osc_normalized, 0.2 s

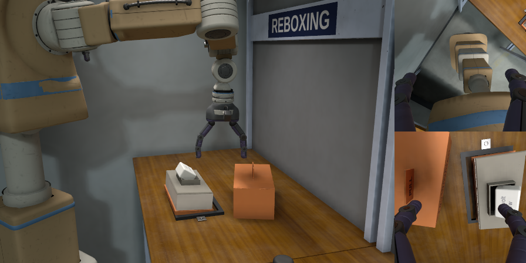R 364 -418 151, -3 3 -100, -64 76 4, 113, tips 0 -66 147, 0 65 147. L 266 100 424, 0 0 -100, 0 -100 0, 126, tips 0 75 146, 0 -74 147. Base. Camera -473 -967 459, 77 59 -24, 60 -80 -2

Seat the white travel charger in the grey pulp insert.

[-0.061, 0.114, 0.003, 0.021, 0.018, 0.091, -0.80, 0.000, 0.000, 0.000, 0.000, 0.000, 0.000, 0.000, 0.000, 0.000, 0.000, 0.000, 0.000, -1.00, 0.000, 0.000, 0.000, 0.000, 0.000, 0.000, 0.000, 0.000, 0.000]
